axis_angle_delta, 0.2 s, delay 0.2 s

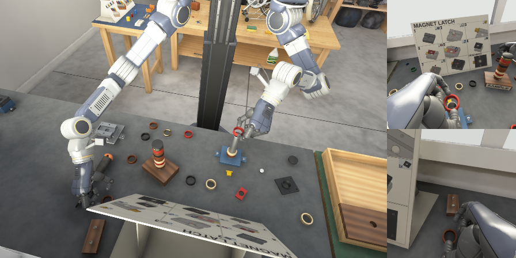R 686 -377 30, 14 50 -86, 97 -26 0, 26, tips 17 19 106, 17 75 107, 6 43 74, -10 40 66, -22 39 60. L 484 37 154, -5 -52 -85, -100 8 1, 19, tips 17 -23 107, 17 -69 108, 6 -45 62, -10 -43 56, -22 -42 51. Base. Camera 953 -118 703, -65 1 -76, -4 100 5

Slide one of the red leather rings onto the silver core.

right position: 0.0 0.0 0.0; gripper: 2.6; thumb: 0.0 0.0 0.0; index: 0.0 -0.1 0.0; middle: 0.0 0.0 0.0; ring: 0.0 0.0 0.0; little: 0.1 0.0 0.0
left position: -0.1 0.0 -1.6; gripper: 0.3; thumb: 0.1 -0.4 -0.1; index: 0.0 0.6 -0.2; middle: 0.0 0.1 0.1; ring: 0.0 0.0 0.0; little: 0.0 0.0 0.0
base: 0.0 0.0 0.0
